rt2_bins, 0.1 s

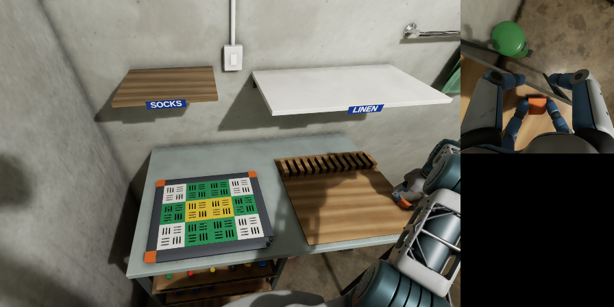R 411 -606 854, 9 -21 -97, -93 33 -16, 58, tips 0 -41 157, 41 0 157, 0 36 159, -35 0 158. Base. Camera 22 150 1540, 73 -11 -67, -15 -99 0

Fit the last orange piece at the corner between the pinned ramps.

0 128 128 134 128 128 128 186 128 128 128 128 128 128 128 128 128 128 128 128 128 128 128
